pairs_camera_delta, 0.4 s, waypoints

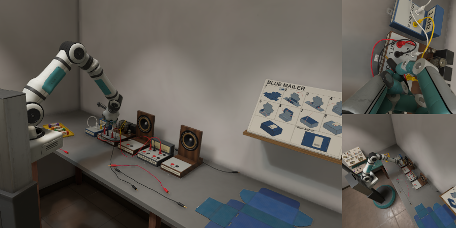R -427 55 1756, -37 54 75, 91 7 41, 21, tips 0 24 109, 7 -5 143, -16 -18 81, -7 5 143, -16 -5 147. Base. Camera 787, 9 -95 -30

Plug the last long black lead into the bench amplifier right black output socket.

position x=+38 y=-8 z=-1 rotation rx=+5.9 ry=-7.0 rz=-15.4 grip=-2 thumb thumb_x=+0 thumb_y=+5 thumb_z=-9 index index_x=-10 index_y=+6 index_z=-7 middle middle_x=+3 middle_y=+2 middle_z=+11 ring ring_x=+9 ring_y=-8 ring_z=-8 little little_x=+0 little_y=+0 little_z=+0
